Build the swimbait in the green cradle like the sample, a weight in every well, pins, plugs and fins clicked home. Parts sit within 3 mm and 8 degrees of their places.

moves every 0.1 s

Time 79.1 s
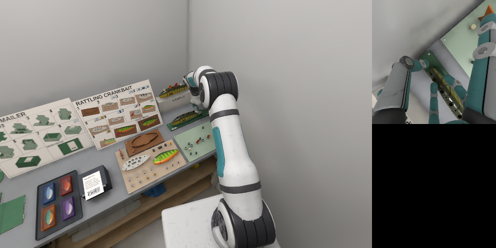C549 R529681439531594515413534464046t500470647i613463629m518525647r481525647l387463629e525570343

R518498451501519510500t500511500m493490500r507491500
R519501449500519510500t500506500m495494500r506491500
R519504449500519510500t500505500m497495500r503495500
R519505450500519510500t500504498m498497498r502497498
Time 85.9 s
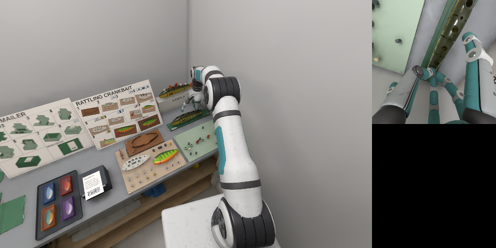C549 R517682443500600501502499600004t500490646i589471645m506508646r494508646l407469644e528579348

R501501499
hold
hold
R501499499
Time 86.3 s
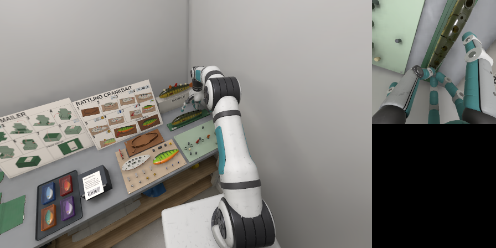C549 R518682443500600501502499600004t500490646i589471645m506508646r494508646l407469644e528579348

R501496499r509485489
R501495499
R500494499
hold
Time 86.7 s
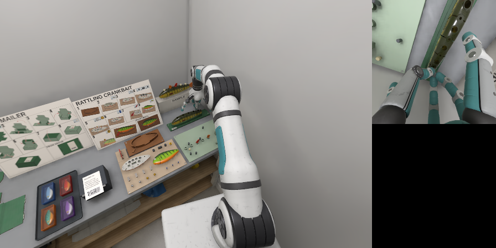C549 R517680442500600501502499600004t500490646i589471645m506508646r493508646l407469644e528579348

R501497499
hold
R501499499
hold
R501501498
